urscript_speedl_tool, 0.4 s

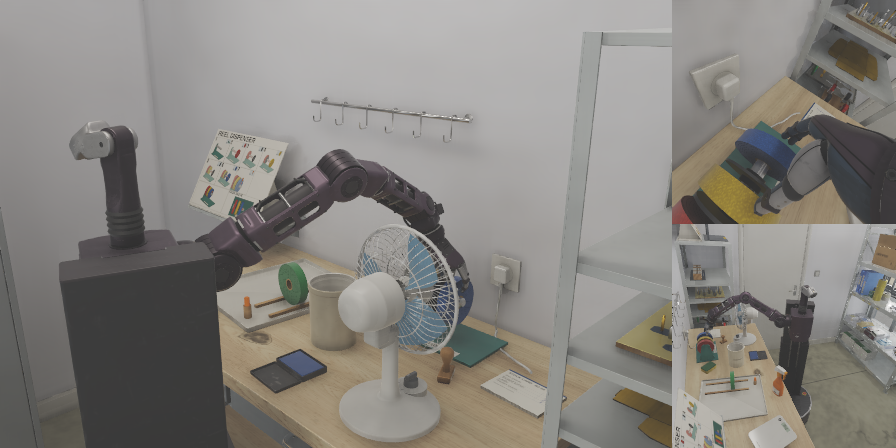R 266 607 1436, 1 93 37, 73 25 -64, 78, tips 12 -7 104, 20 84 105, 5 84 106, -8 34 54, -18 33 50. Base. Camera 783, 0 31 95, 100 1 0

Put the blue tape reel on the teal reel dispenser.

speedl(in_tool([-0.001, -0.011, 0.019, 0.37, 0.01, 0.00]), a=5)
rq_move(11)
set_thumb([0.000, 0.000, 0.000])
set_index([0.000, 0.000, 0.000])
set_middle([0.000, 0.000, 0.000])
set_ring([0.000, -0.003, 0.002])
set_little([0.000, 0.000, 0.000])
set_base([0.000, 0.000, 0.000])
